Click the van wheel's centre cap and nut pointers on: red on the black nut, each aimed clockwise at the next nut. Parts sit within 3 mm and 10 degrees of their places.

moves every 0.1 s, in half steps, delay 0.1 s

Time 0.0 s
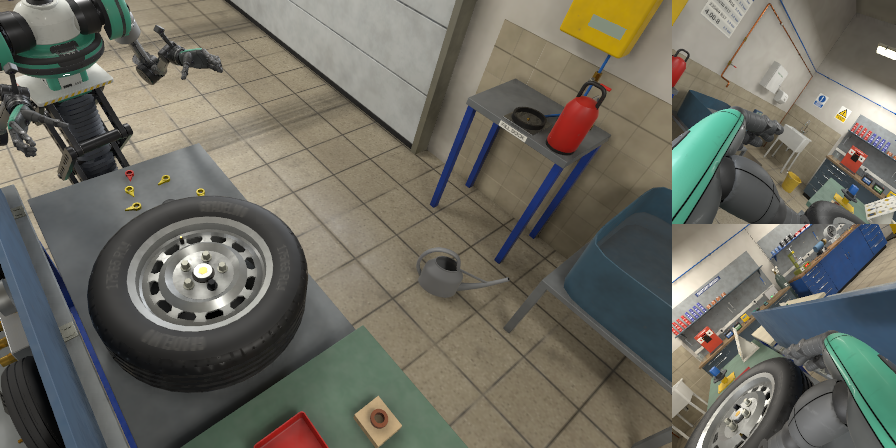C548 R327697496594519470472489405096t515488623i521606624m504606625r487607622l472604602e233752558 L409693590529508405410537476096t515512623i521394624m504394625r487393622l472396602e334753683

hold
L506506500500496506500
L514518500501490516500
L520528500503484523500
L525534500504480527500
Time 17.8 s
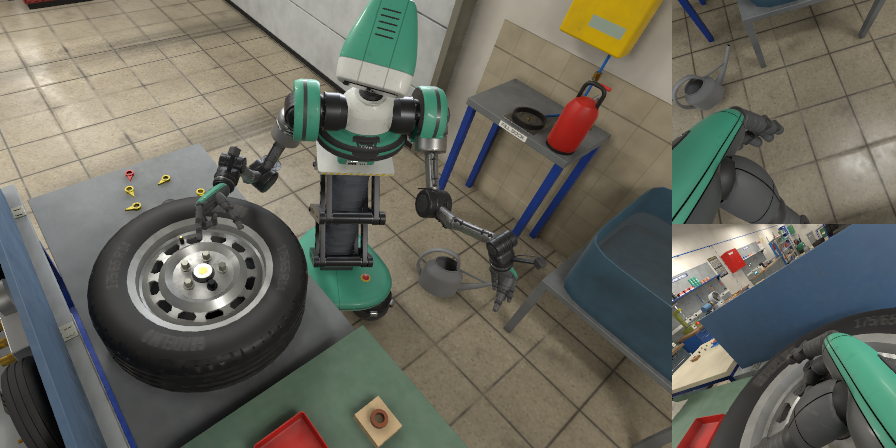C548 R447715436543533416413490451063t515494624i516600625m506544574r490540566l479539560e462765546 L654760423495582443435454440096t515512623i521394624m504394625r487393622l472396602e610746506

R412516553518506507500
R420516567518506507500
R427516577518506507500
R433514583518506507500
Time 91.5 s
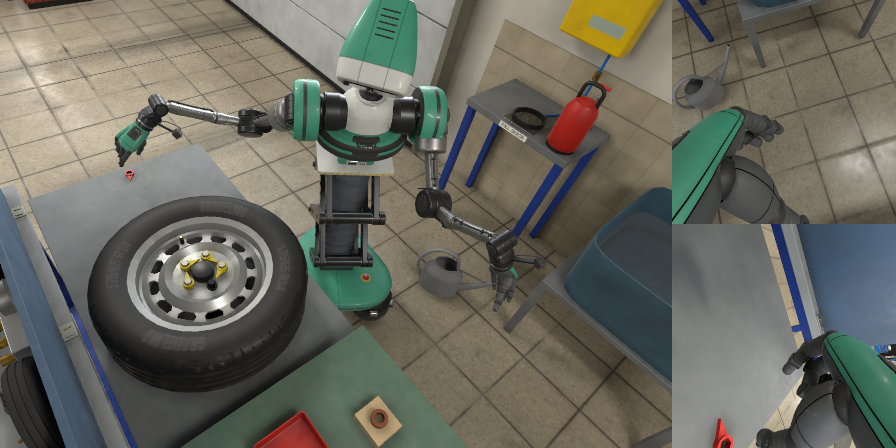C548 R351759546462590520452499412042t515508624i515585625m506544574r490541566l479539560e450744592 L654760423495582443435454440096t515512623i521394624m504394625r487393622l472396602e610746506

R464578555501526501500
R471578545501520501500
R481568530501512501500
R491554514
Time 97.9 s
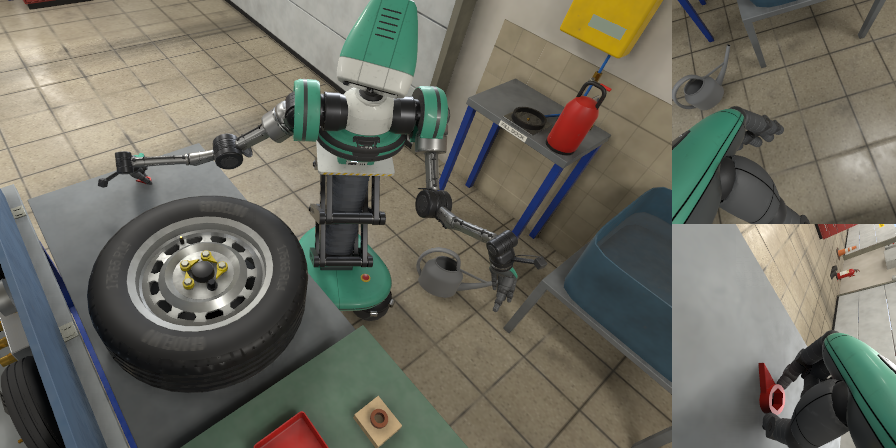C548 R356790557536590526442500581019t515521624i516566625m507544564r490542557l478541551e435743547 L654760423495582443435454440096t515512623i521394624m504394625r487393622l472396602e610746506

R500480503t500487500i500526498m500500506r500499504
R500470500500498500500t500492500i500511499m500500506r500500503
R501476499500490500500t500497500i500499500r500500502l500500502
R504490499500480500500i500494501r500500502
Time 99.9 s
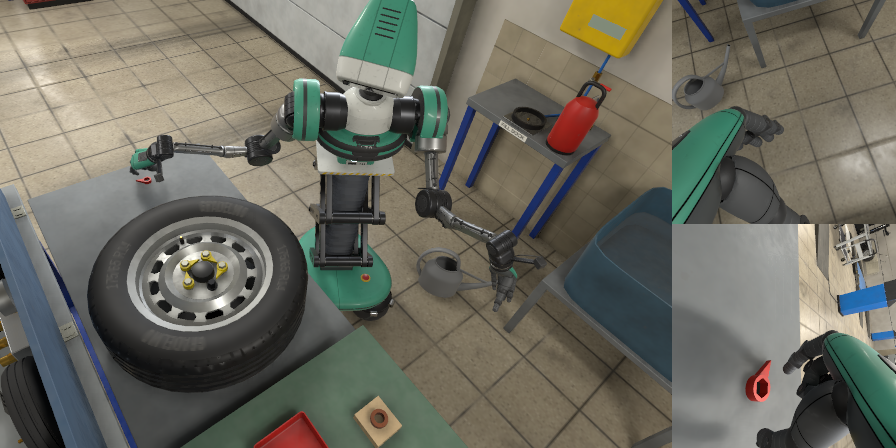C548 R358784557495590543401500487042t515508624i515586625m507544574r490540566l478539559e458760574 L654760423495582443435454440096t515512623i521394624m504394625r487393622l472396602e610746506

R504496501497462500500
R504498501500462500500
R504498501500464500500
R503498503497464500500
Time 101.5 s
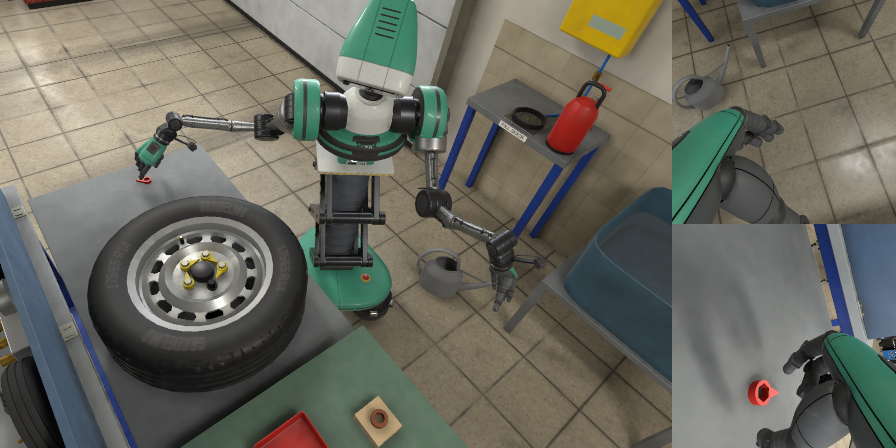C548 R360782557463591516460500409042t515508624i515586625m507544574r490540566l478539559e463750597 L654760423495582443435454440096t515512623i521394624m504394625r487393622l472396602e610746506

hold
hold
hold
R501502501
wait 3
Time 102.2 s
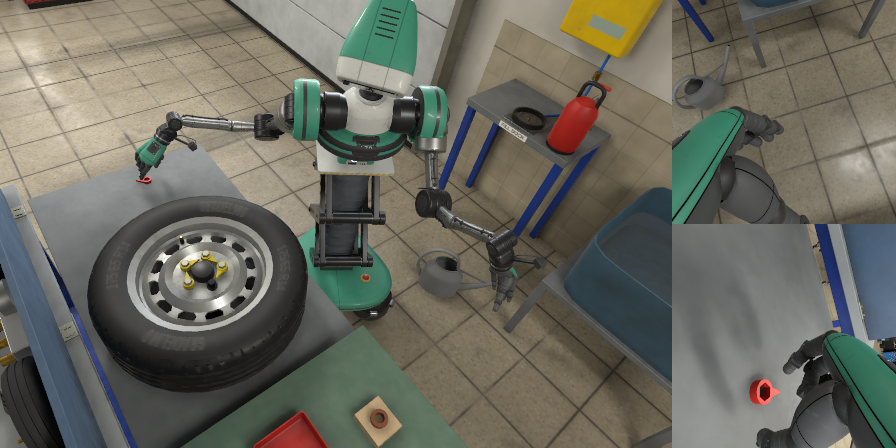C548 R360782557463591516459500409042t515508624i515586625m507544574r490540566l478539559e463750597 L654760423495582443435454440096t515512623i521394624m504394625r487393622l472396602e610746506

R493520490500498500500t500506500i500494500
R489538483t500511500i500488500
R492538486501498501500t500512500i500488500
R497528494t500510500i500488500
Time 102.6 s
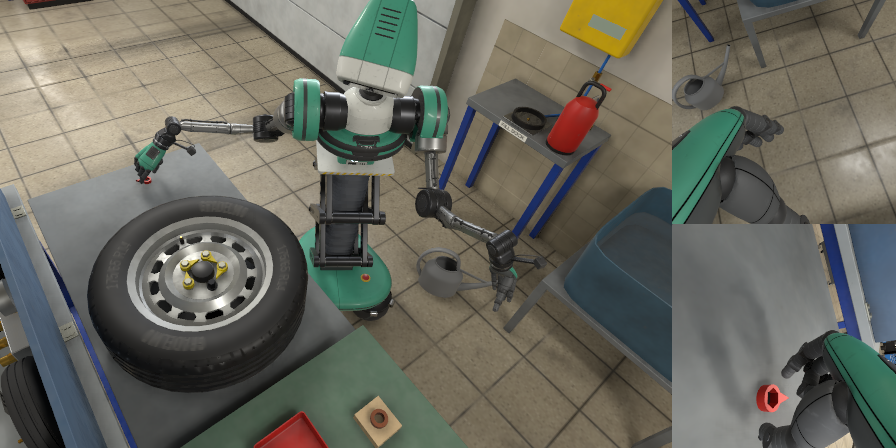C548 R358788555463592516460500408030t515515624i515578625m507544574r490540566l478539559e462751595 L654760423495582443435454440096t515512623i521394624m504394625r487393622l472396602e610746506

R500516500t500508500i500488500
R499506501t500508500i500488500
Rt500509500i501489500
R500502500t501510500i501494500
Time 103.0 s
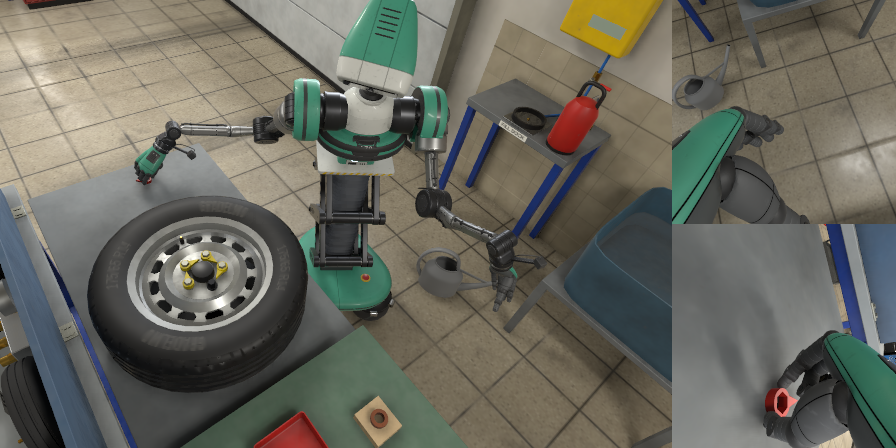C548 R358790554462591516461500408014t515525625i515564626m507544574r490540566l478539559e463752594 L654760423495582443435454440096t515512623i521394624m504394625r487393622l472396602e610746506

Rt501509497i502488496m500500499r500500499l501500499
Rt502522492i504476490m500500497r500500497l501500497
Rt504531487i507467483
Ri506469485m500500497r500500497l501500497
R501498501t504533487i507468484m500500497r500500497l501501498
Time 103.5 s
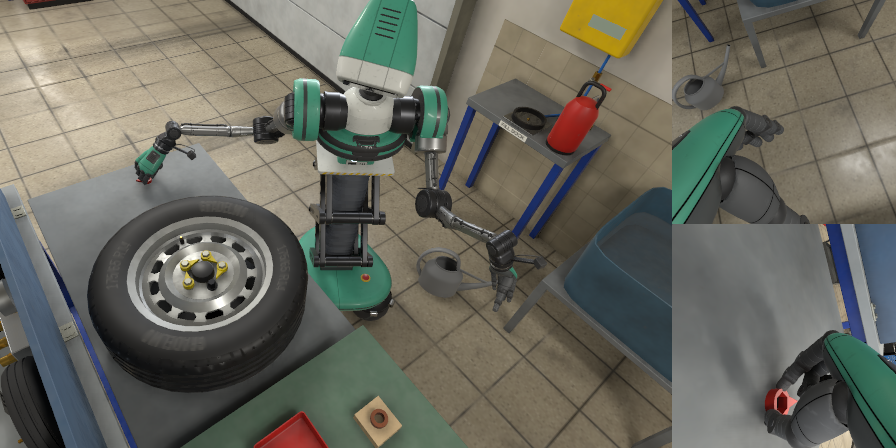C548 R358790554462591516461500408011t515526624i515562625m507544571r490540563l479539556e463752594 L654760423495582443435454440096t515512623i521394624m504394625r487393622l472396602e610746506

R501482499i506468485m500500497l501501498
R504458493t503530489i505471487m500500497r500500497l500500498
R510434482t502522493i504478492m500500497l500500498
R516420470t502515496i502484494m500500497r500501497l500500498
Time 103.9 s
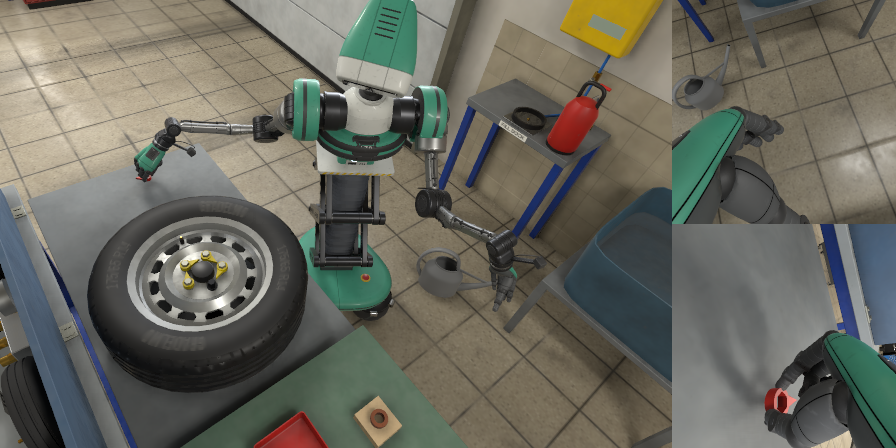C548 R359783553462591516461500408011t514527624i517562626m507544567r490540560l479540554e462751596 L654760423495582443435454440096t515512623i521394624m504394625r487393622l472396602e610746506

R523414458500502500500t502517496i501482494m500500497r500501497l500501498
R529414449m500500497
R533416442t503521494i503479492r500501498l500501499
R536418437499502499500t503525492i504476491m500501498l500501499
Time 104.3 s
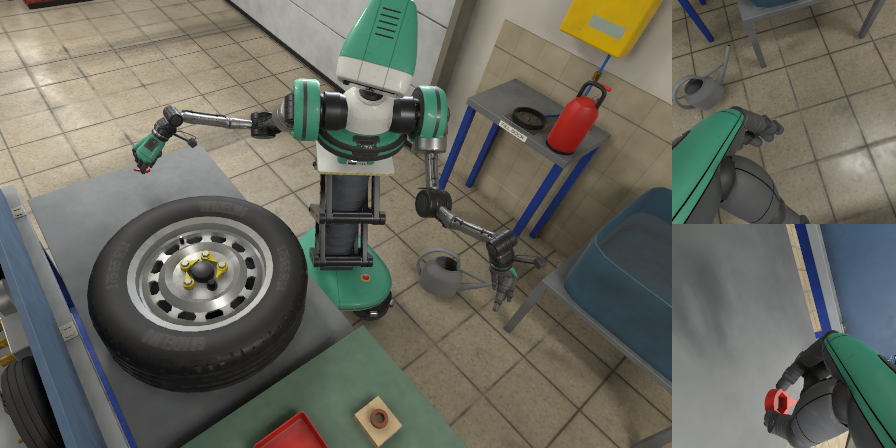C548 R364767544462591516460500408012t515526624i515562626m507544564r490541557l479541552e460748597 L654760423495582443435454440096t515512623i521394624m504394625r487393622l472396602e610746506

R536422434t503523492i504478491r499501499
R539426431500502500500t503525492i504476490r499502499
R542432428t503523493i504478491
R542434425500502500500t502517495i503483494
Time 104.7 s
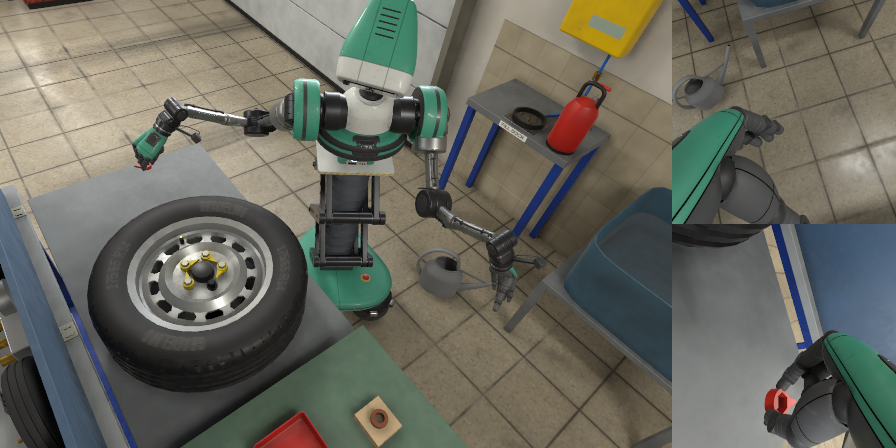C548 R373750530462591517458499409012t515526624i515562626m507545562r490543556l478542551e454745595 L654760423495582443435454440096t515512623i521394624m504394625r487393622l472396602e610746506

R542438423t502521493i503480492
R546442421499502499500t502520494i503481493
R549446418t502516496i503484495
R549452415500502500500
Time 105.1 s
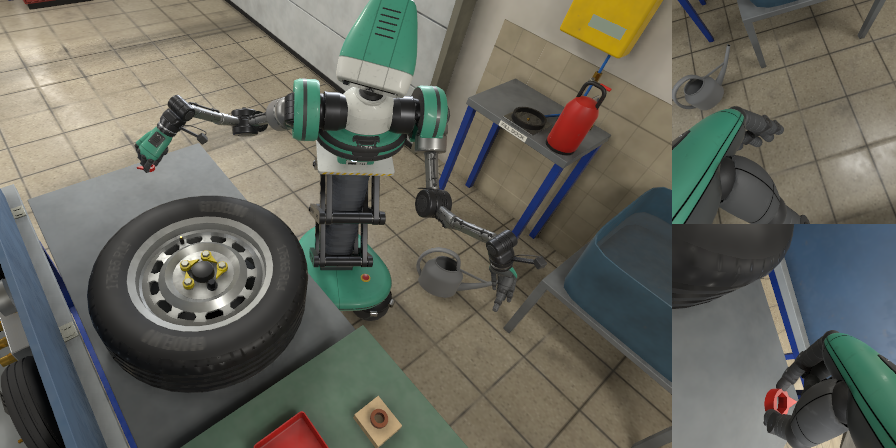C548 R383737514463591517457499410013t515526624i515562626m507545562r490543556l478542551e444741588 L654760423495582443435454440096t515512623i521394624m504394625r487393622l472396602e610746506

R550460414500504500500
R554466413t501516496
R556472411
R556478408500502500500
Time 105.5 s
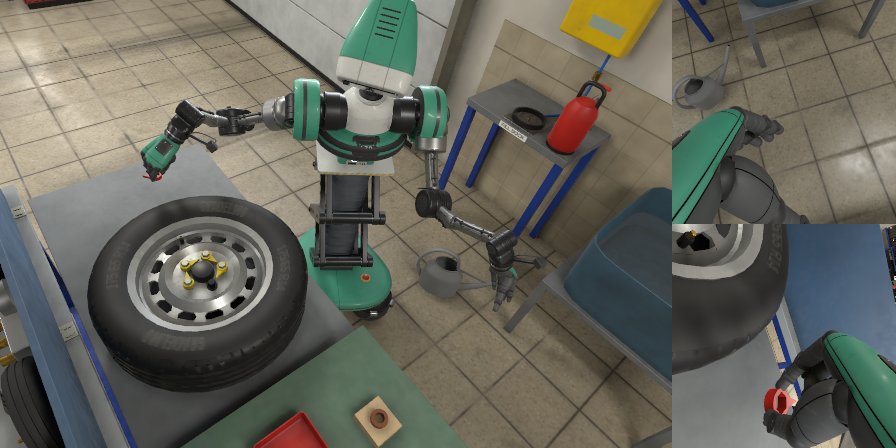C548 R394729495463591518455499411013t515526624i516562626m507545562r490543556l478542551e434734577 L654760423495582443435454440096t515512623i521394624m504394625r487393622l472396602e610746506

R556484408
R557488410499502499500e464440440
R560494410497502500500t502518495i502482494
R560498410t502522494i503479492
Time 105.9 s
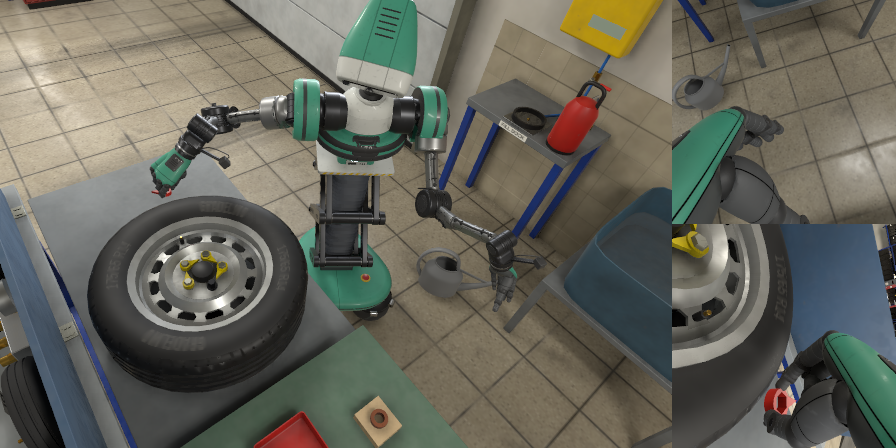C548 R407726476463591519453499412013t515526624i516562626m507545562r490543556l478542551e425723564 L654760423495582443435454440096t515512623i521394624m504394625r487393622l472396602e610746506

R560500410499502499500t503525492i504476490
R560504410499502499500t503528490i505473488
R560508410t503531489i504470486
R560508410497502500500t504533487i504467484
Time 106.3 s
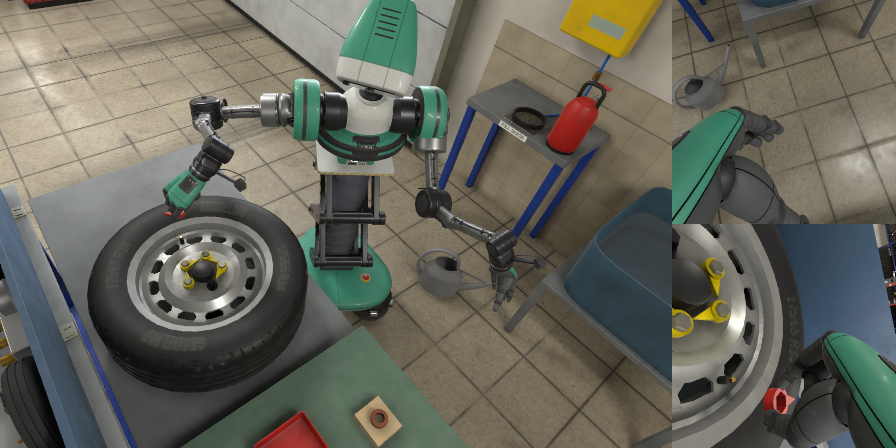C548 R420727457463591520452499412012t515526624i517562626m507545562r490543556l478542551e421707548 L654760423495582443435454440096t515512623i521394624m504394625r487393622l472396602e610746506

R560510410
R560512410i505468484e533420411
R560516410499500499500t505533487e545438406
R559522411
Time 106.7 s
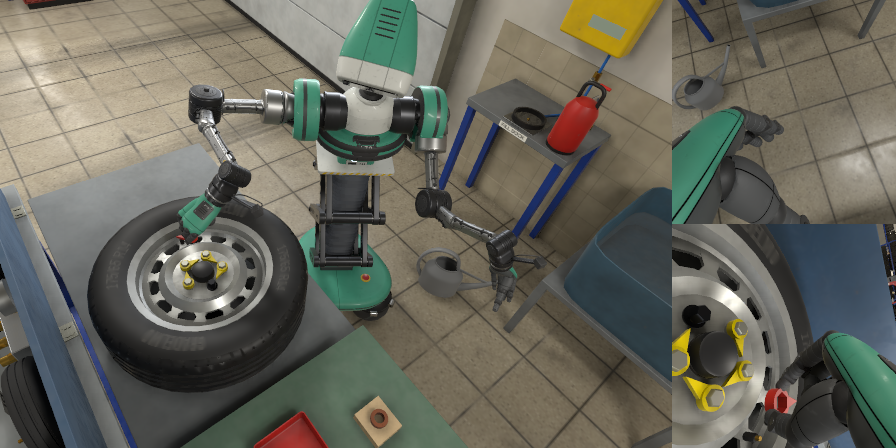C548 R432729438463591520450499413012t515527624i516562626m507545562r490543556l478542551e426687530 L654760423495582443435454440096t515512623i521394624m504394625r487393622l472396602e610746506

R553526417499500499500
R549530427
R537534444
R523532463
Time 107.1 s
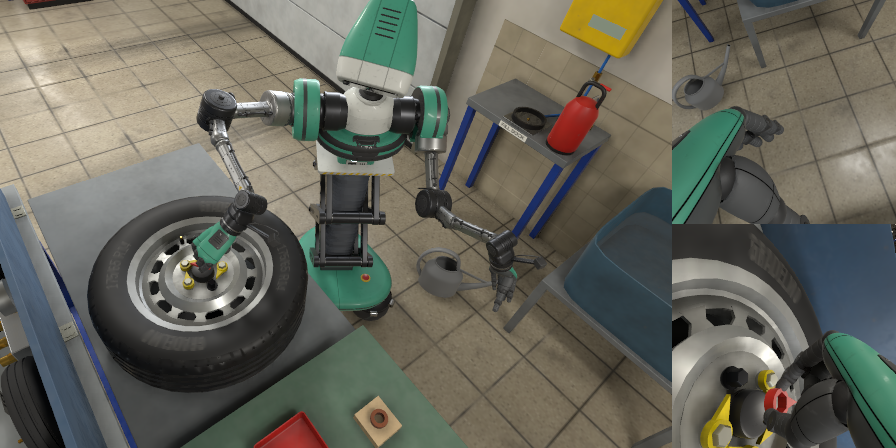C548 R444735421463591521449499414012t516527624i516562626m507545562r490543556l478542551e438678512 L654760423495582443435454440096t515512623i521394624m504394625r487393622l472396602e610746506

R511518483
R504506496t503530488i506470486
Rt502522493i504478491l500501499
Rt501515496i503484495
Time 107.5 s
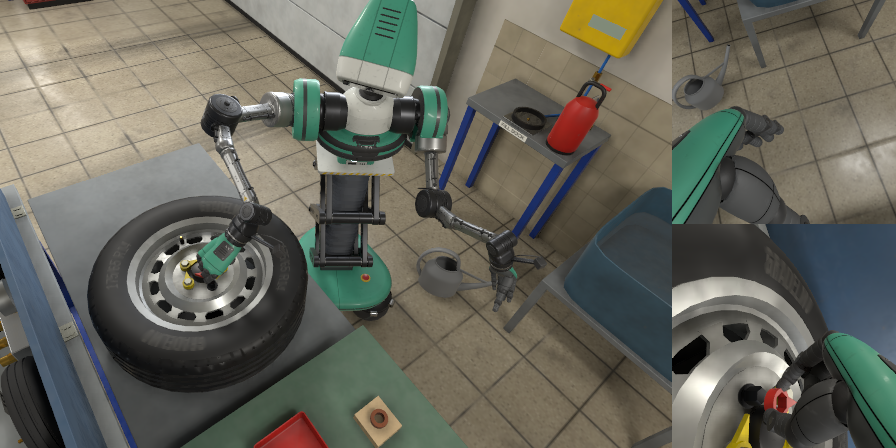C548 R446739417463591520450499414012t516526624i515562626m507545562r490543556l478542551e442679507 L654760423495582443435454440096t515512623i521394624m504394625r487393622l472396602e610746506

hold
hold
R497498500l500499501
R497496500
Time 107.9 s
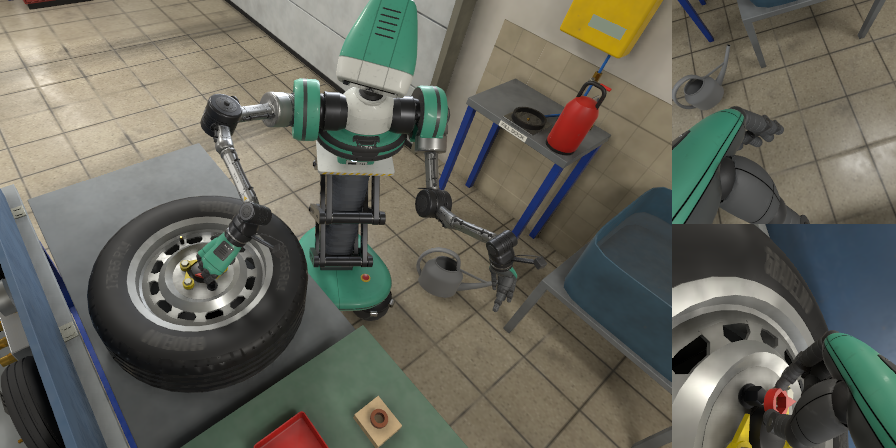C548 R446739417463591520450499413013t516526624i516562626m507545562r490543556l478542550e442679507 L654760423495582443435454440096t515512623i521394624m504394625r487393622l472396602e610746506

hold
hold
hold
R504506496500500503500
R506514492501498504500
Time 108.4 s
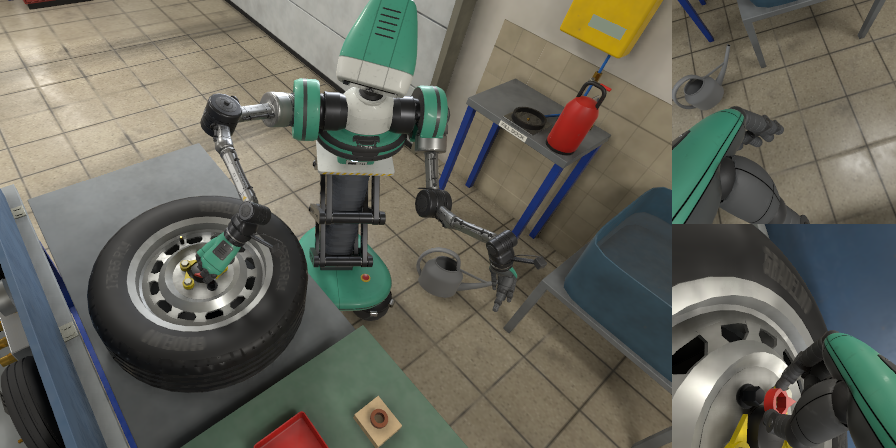C548 R446738417463591520450499413013t516526624i516562626m507545562r490543556l477542551e442679507 L654760423495582443435454440096t515512623i521394624m504394625r487393622l472396602e610746506

R504516493501498504500e513496487
R501512496e510492493
R501508499
R500508500
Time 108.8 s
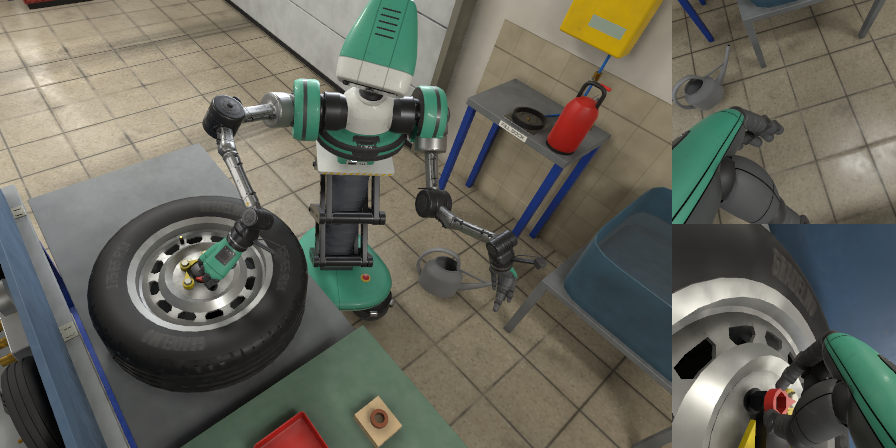C548 R446741416461590520451498413013t516526624i516562626m507545562r490543556l477542551e444678505 L654760423495582443435454440096t515512623i521394624m504394625r487393622l472396602e610746506

R500512500
R500516500
R500518500
R500518500
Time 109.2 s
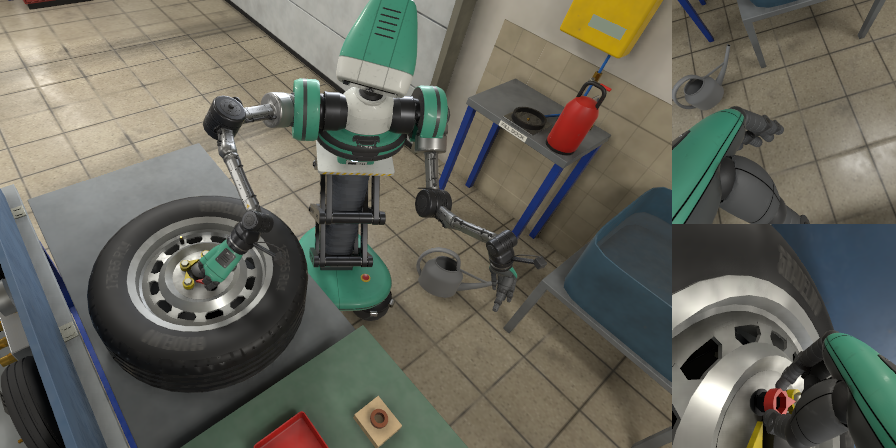C548 R446744416461590520451498413013t516526624i516562626m507545562r490543556l477542551e445679504 L654760423495582443435454440096t515512623i521394624m504394625r487393622l472396602e610746506

R500516500
R500510503
R500506503
Rt503519495i503480493l501500500
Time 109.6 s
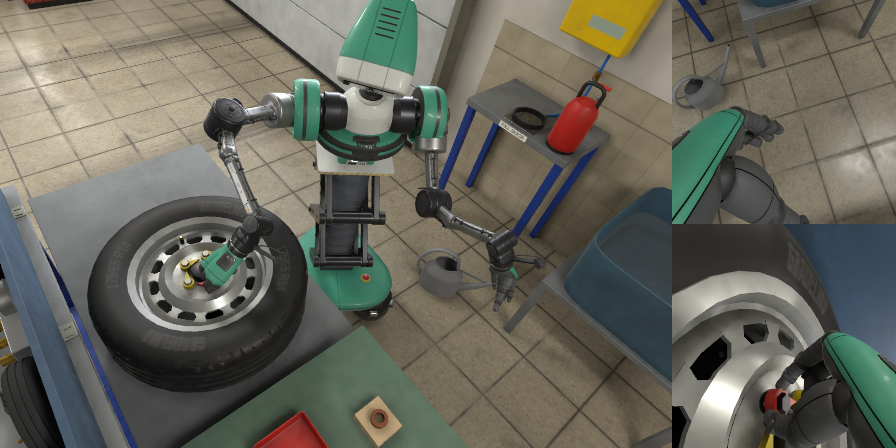C548 R446747416461590520451498413013t515526624i516562626m507545562r490543556l477542551e445679504 L654760423495582443435454440096t515512623i521394624m504394625r487393622l472396602e610746506

Rt503523493i503477491
Rt504526492i504474489
R499506501t504533487i506468484
R499516501t506539483i508463479
R499526501i508462479
R499532501
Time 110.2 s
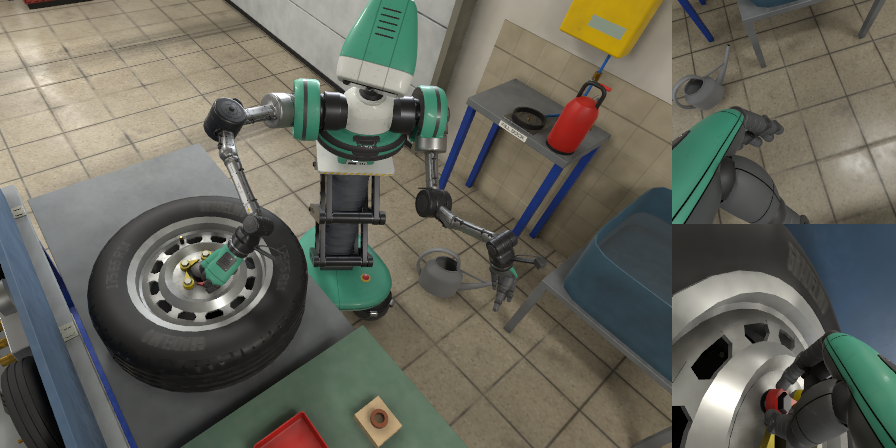C548 R447747416461590519451497413012t515526624i516561625m507545562r490543556l478542551e445680503 L654760423495582443435454440096t515512623i521394624m504394625r487393622l472396602e610746506

R499538501t505538483e504502496
R496538501
R496534501
R494520500e501496501
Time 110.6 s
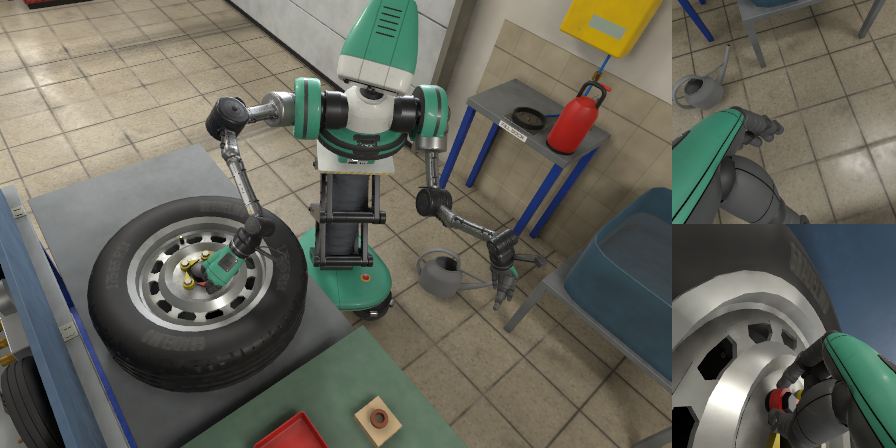C548 R447748416460590519450496413011t512528623i515563626m507545562r490543556l478542551e446679503 L654760424495582443435454440096t515512623i521394624m504394625r487393622l472396602e610746507

R494506500
R494496500
R496492501
R497492500
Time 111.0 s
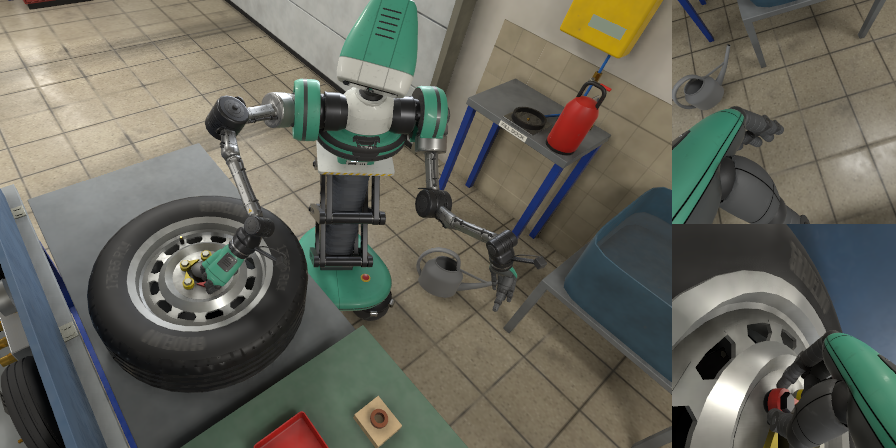C548 R447748416461590520451498413011t513528623i515563626m507545562r490543556l478542551e446678503 L654760423495582443435454440096t515512623i521394624m504394625r487393622l472396602e610746506

R497492500
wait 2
R500496500t502520494i504479492
R500498500t499500500i500500501
R499496501t500499500i499501500
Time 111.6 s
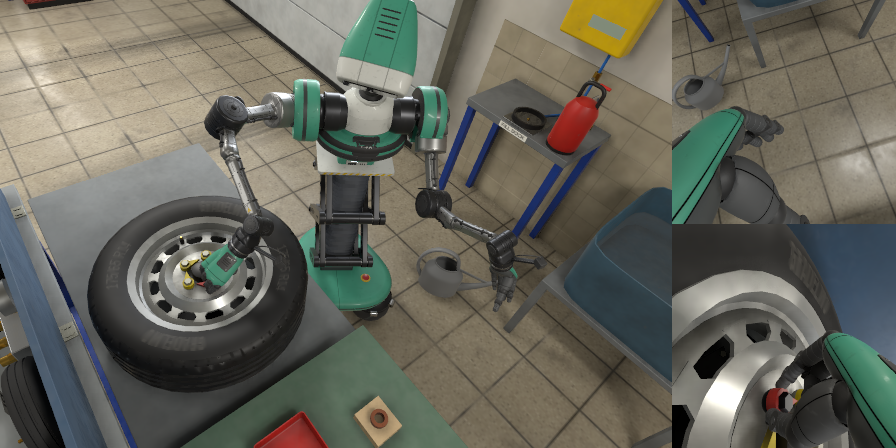C548 R447747416461590520451498413012t514527624i517563626m507545562r490543556l478542551e446677503 L654760423495582443435454440096t515512623i521394624m504394625r487393622l472396602e610746506

R500494500t500499500i499501500
R497484500t500499500i499501499
R499468501t499498499i499502499
R499452507t499493499i499509499m500499504r500498504l500499503
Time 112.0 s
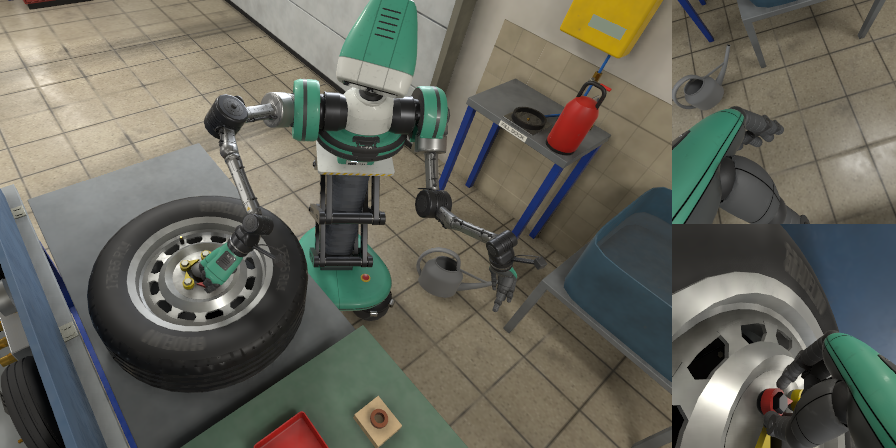C548 R446745416461590520451498413016t515525624i515565626m507545562r490543556l478542551e446677504 L654760423495582443435454440096t515512623i521394624m504394625r487393622l472396602e610746506

R496442516t500489500i500513500m500498507r500499503
R486436534t500485501i500516500m499499508r500498507l501498506
R474434551t501489501i500513500m499499507r500500504
R467442566m500500505r500500504l500500503
